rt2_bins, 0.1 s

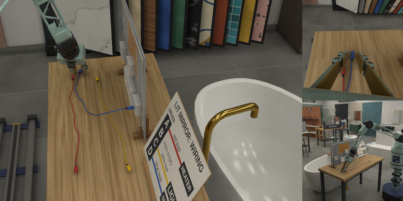R 923 -503 810, 58 -13 -80, -21 -98 0, 36. Camera -876 -523 1951, 78 -16 -61, -19 -98 1

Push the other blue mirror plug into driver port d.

0 128 128 128 128 128 128 255
